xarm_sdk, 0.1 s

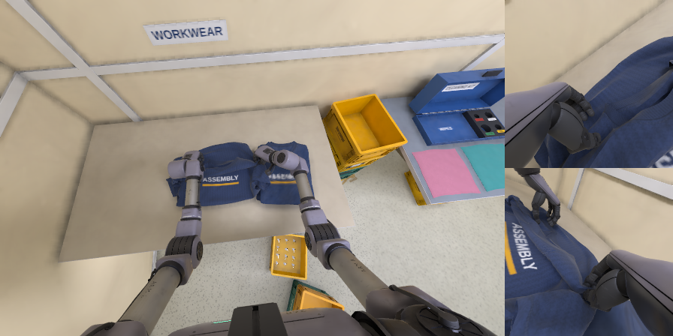R 559 -74 60, 1 18 -98, 84 54 10, 0, tips 13 44 122, 21 55 125, 5 55 125, -11 50 122, -29 51 109. L 593 229 35, -1 -7 -100, -100 4 0, 31, tips 15 -24 125, 23 -70 126, 5 -70 125, -13 -70 122, -33 -71 109. Base. Camera 216 -6 868, 36 -4 -93, -11 -99 0
right.set_servo_cartesian([559.0, -74.0, 59.6, 174.0, -8.4, 123.7])
right.set_gripper_position(0)
right.move_thumb(12.9, 44.2, 122.3)
right.move_index(21.1, 54.7, 124.8)
right.move_middle(5.0, 55.3, 124.7)
right.move_ring(-11.0, 49.8, 121.8)
right.move_little(-29.0, 51.4, 109.2)
left.set_servo_cartesian([593.1, 229.0, 34.8, 179.8, -4.2, -92.0])
left.set_gripper_position(277)
left.move_thumb(15.2, -23.7, 124.8)
left.move_index(22.5, -69.8, 125.7)
left.move_middle(5.0, -70.2, 125.4)
left.move_ring(-12.8, -70.1, 121.5)
left.move_little(-33.1, -71.0, 109.3)
base.move(0.0, 0.0, 0.0)

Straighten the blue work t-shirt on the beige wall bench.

right.set_servo_cartesian([558.6, -74.0, 59.0, 174.1, -8.4, 123.7])
right.move_thumb(21.3, 81.4, 98.3)
right.move_index(19.1, 31.8, 112.9)
right.move_middle(5.0, 43.4, 118.8)
right.move_ring(-11.1, 49.9, 121.8)
right.move_little(-29.2, 51.5, 109.2)
left.set_servo_cartesian([592.0, 229.2, 24.2, 179.8, -4.2, -92.0])
left.set_gripper_position(274)
left.move_thumb(15.3, -23.7, 124.8)
left.move_index(22.7, -70.3, 125.4)
left.move_middle(5.0, -70.0, 125.7)
left.move_ring(-13.0, -70.7, 121.6)
left.move_little(-33.6, -71.5, 109.3)
base.move(-0.1, 0.0, 0.0)
